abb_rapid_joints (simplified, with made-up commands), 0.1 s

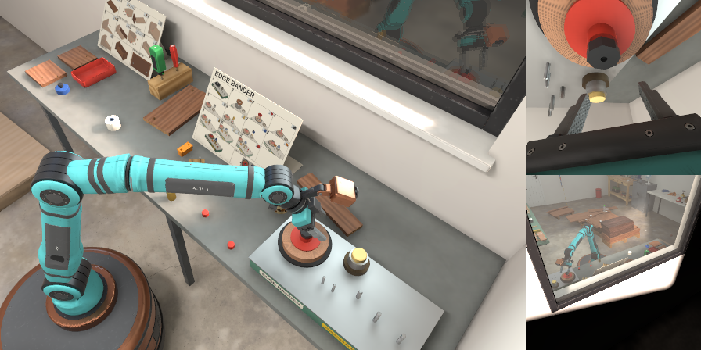R joints 51 13 83 -4 45 7, 597 -689 171, 34 -51 -79, 83 55 0, 74. Base. Camera -23 -933 1175, 51 38 -77, 62 -79 2
MoveAbsJ [51.3,13.5,83.0,-4.4,45.4,7.1], v10, fine, tool0;
g_MoveTo 74.3;
Set_base [0.0,0.0,0.0];

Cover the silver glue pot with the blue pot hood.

MoveAbsJ [48.4,7.4,89.9,-4.1,45.2,6.6], v400, fine, tool0;
g_MoveTo 82.8;
